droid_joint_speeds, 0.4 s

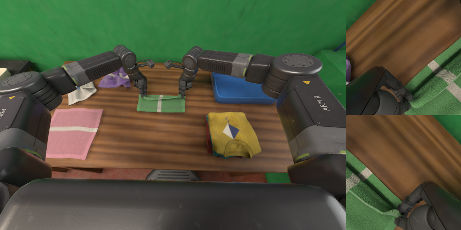R joints 86 17 -102 72 86 -68 49, 512 -40 36, -51 0 -86, 85 14 -51, 0, tips 16 35 125, 24 49 125, 7 52 125, -10 43 56, -22 42 51. L joints 78 35 -87 78 79 -75 37, 514 176 39, -51 0 -86, -85 14 50, 0, tips 13 -37 125, 25 -47 125, 7 -52 126, -10 -43 56, -22 -42 51. Torso joints 291. Base. Camera 83 3 564, 50 1 -87, 2 -100 0

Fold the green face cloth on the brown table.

[-0.04, -0.03, 0.02, -0.12, 0.09, -0.06, -0.12, 1.00, 0.000, 0.000, 0.000, 0.000, 0.000, 0.000, 0.000, 0.000, 0.000, 0.000, 0.000, 0.000, 0.000, 0.000, 0.000, -0.02, -0.07, 0.00, -0.12, 0.07, -0.07, -0.05, 1.00, 0.000, 0.000, 0.000, 0.000, 0.000, 0.000, 0.000, 0.000, 0.000, 0.000, 0.000, 0.000, 0.000, 0.000, 0.000, 0.000, 0.000, 0.000, 0.000]
